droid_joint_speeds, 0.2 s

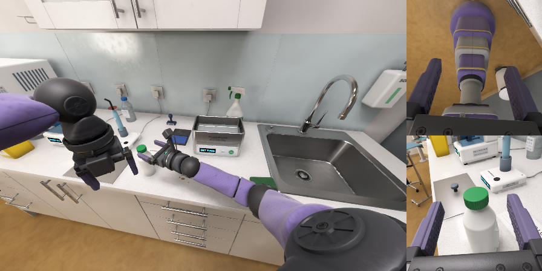R joints 30 32 -36 88 10 -5 -150, 512 -103 162, 90 45 0, 45 -90 0, 68. L joints 110 15 -96 84 107 -90 -116, 368 0 242, 0 0 -100, -8 -100 0, 68. Torso joints 473. Camera 101 -52 500, 65 -46 -60, -58 -82 0

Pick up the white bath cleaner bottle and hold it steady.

[0.20, -0.37, -0.16, -0.89, -0.13, 0.53, -0.05, 0.00, 0.00, 0.00, 0.00, 0.00, 0.00, 0.00, 0.00, 0.00, 0.000]
